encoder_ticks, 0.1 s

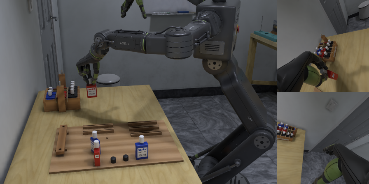R joints 116 10 -80 100 -100 100 -92, 424 52 386, 0 0 -100, 100 0 0, 96, tips 15 -12 123, 21 106 124, 4 106 125, -13 107 122, -28 104 102. L joints 65 88 -68 101 93 -49 -7, 461 443 169, 2 -2 -100, -95 30 -2, 7, tips 15 -34 124, 24 -56 125, 7 -57 126, -10 -43 56, -22 -42 51. Torso joints 427. Base. Camera -165 1526 611, 33 -87 -37, -93 -36 0
3367,2160,1140,3183,916,3184,1003,96,15,-12,123,21,106,124,4,106,125,-13,107,122,-28,104,102,2789,3045,1271,3192,3107,1491,1974,7,15,-34,124,24,-56,125,7,-57,126,-10,-43,56,-22,-42,51,427,0,0,2048

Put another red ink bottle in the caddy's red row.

3367,2161,1140,3184,916,3185,1003,96,15,-12,123,21,106,124,4,106,125,-13,107,122,-28,104,102,2817,2938,1297,3128,3035,1438,2036,0,15,-46,121,23,-51,124,6,-50,123,-10,-43,56,-21,-41,52,427,0,0,2048
